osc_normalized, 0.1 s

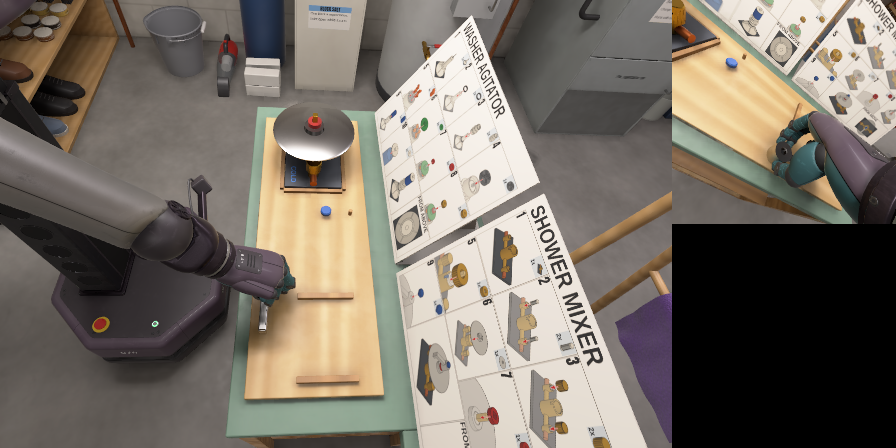R 449 -300 34, 0 0 -100, 100 0 0, 22, tips 15 29 124, 24 67 125, 6 65 125, -10 40 61, -21 40 55. Base. Camera 506 -571 668, 10 53 -84, 100 -4 9

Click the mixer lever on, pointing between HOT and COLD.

[0.000, 0.000, 0.000, 0.000, 0.000, 0.000, 0.84, 0.000, 0.000, 0.000, 0.000, 0.000, 0.000, 0.000, 0.000, 0.000, 0.000, 0.000, 0.000, 0.000, 0.000, 0.000, 0.000, 0.000, 0.000]
